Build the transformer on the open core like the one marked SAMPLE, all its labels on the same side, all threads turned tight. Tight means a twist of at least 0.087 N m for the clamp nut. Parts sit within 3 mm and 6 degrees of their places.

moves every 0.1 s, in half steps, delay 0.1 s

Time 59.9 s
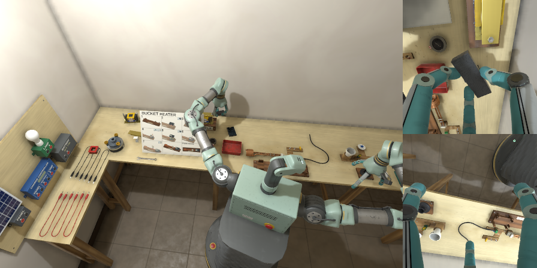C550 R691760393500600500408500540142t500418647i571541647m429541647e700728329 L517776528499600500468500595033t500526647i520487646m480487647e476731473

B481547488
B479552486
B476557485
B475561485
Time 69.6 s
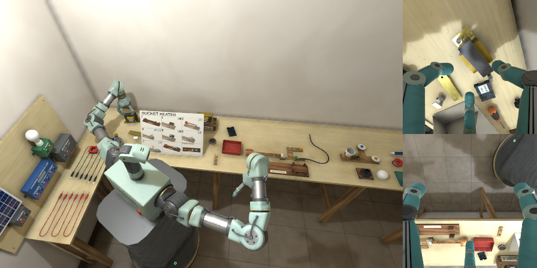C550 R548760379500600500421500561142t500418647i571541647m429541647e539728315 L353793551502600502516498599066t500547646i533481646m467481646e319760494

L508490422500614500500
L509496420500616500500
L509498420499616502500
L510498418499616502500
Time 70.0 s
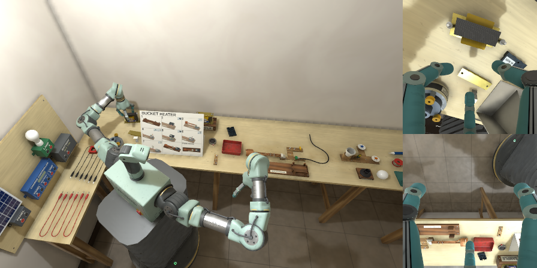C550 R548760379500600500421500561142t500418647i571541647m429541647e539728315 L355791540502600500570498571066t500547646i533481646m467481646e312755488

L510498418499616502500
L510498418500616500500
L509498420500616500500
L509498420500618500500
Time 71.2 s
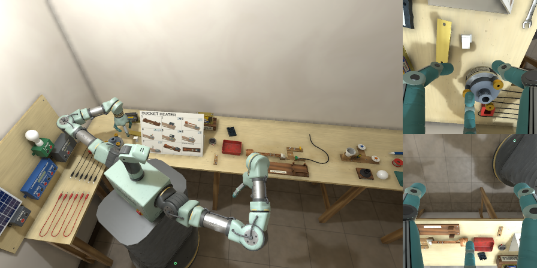C550 R548760379500600500421500561142t500418647i571541647m429541647e539728315 L359791503500600500542500409066t500547646i533481646m467481646e298737470

L518496504501606498500
L521496559500588500500
L519498586500560500500
L515502576
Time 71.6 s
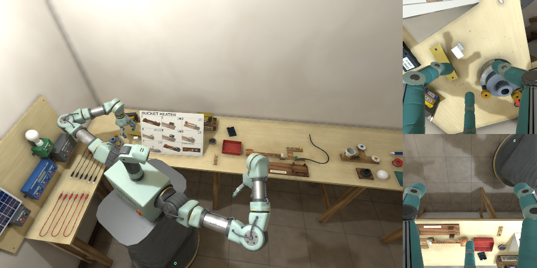C550 R548760379500600500421500561142t500418647i571541647m429541647e539728315 L362791505500600501487501401066t500547646i533481646m467481646e299736471

L506504547
L502502523500504500500
L499502515
L500502513
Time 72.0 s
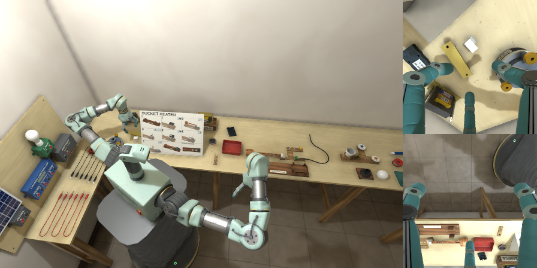C550 R548760379500600500421500561142t500418647i571541647m429541647e539728315 L364792514500600500478500403066t500547646i533481646m467481646e303743479

L501504516
L500504518
L497504516
L493504514500498500500e503498499
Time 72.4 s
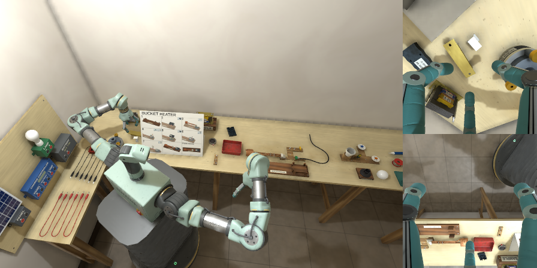C550 R548760379500600500421500561142t500418647i571541647m429541647e539728315 L364793516500600500477500403066t500547646i533481646m467481646e305747481

Re501498503 L491504514e501474498
L498502514e503458499
L506502516e512458508
L509502518e510464507
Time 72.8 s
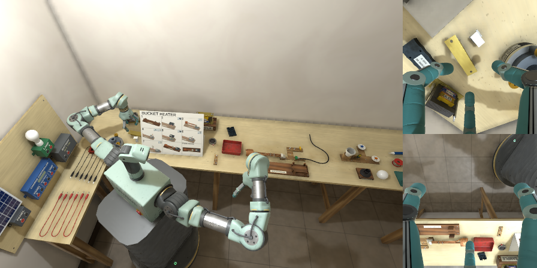C550 R548760379500600500421500561142t500418647i571541647m429541647e539728315 L364793519500600499478499402066t500547646i533481646m467481646e305744481

L508502517
L503504517501502498500
L502512519
L501538525
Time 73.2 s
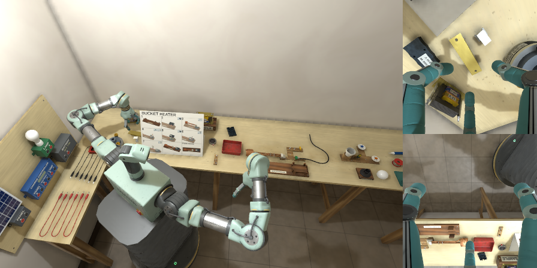C550 R548760379500600500421500561142t500418647i571541647m429541647e539728315 L365794522500600499478499402066t500547646i533481646m467481646e307739482

L502560529
L501568522
L500556513
L500534504
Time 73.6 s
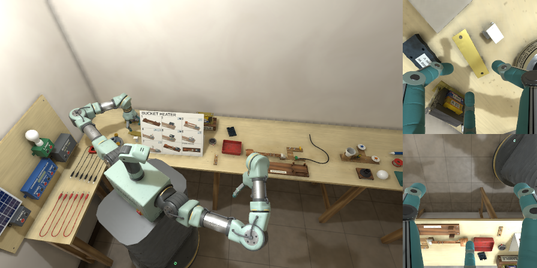C550 R548760379500600500421500561142t500418647i571541647m429541647e539728315 L366803527500600499477500403066t500547646i533481646m467481646e309738484

hold
L499502497
hold
hold
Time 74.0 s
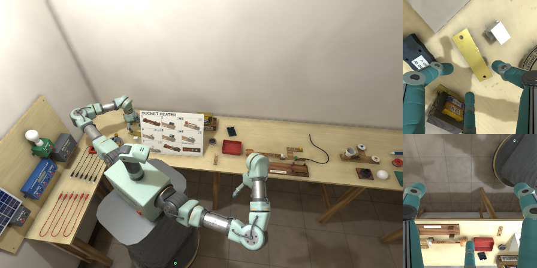C550 R548760379500600500421500561142t500418647i571541647m429541647e539728315 L366806527501600500477500403066t500547646i533481646m467481646e310739485

hold
Li495503500m505503500
Li490506500m510506500
hold
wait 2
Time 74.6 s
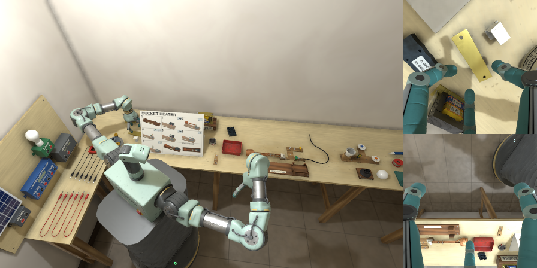C550 R548760379500600500421500561142t500418647i571541647m429541647e539728315 L366806527501600500477500403055t500547646i526485646m475485646e309739485

hold
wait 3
L496510498
L496522498
L496540498502500501500
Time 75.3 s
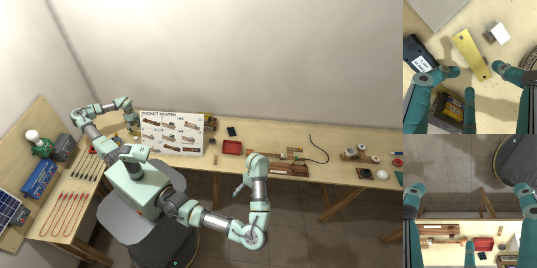C550 R548760379500600500421500561142t500418647i571541647m429541647e539728315 L366807527501600500477500403051t500547646i523487646m477486646e309739485

L496550498
L496554498
L496548498
L496540498500500500500
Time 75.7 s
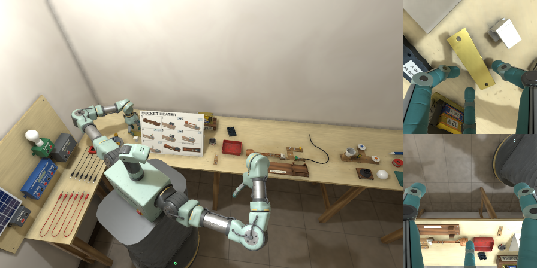C550 R548760379500600500421500561142t500418647i571541647m429541647e539728315 L365815527500600500477500403051t500547646i523487646m477487646e310741486

L496530498
hold
L499508497
L499500497
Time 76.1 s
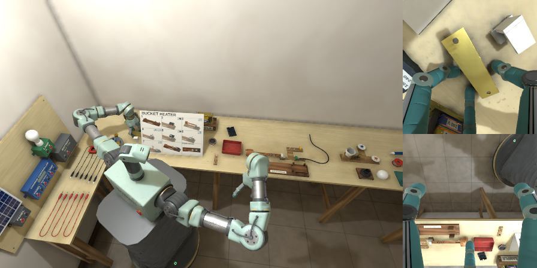C550 R548760379500600500421500561142t500418647i571541647m429541647e539728315 L365820527500600500477500403051t500547646i523487646m477487646e311742487

hold
hold
Lt500493501
Lm500501501
Lt500493501
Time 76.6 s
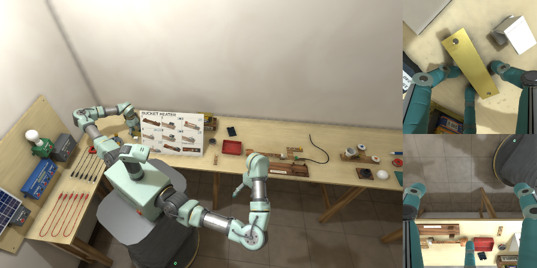C550 R548760379500600500421500561142t500418647i571541647m429541647e539728315 L365820527500600500477500403049t500544647i523487646m477487646e311741487

Lt500493500
Lt500492500
Lt500492500m499500500
Lt500492499m499500499
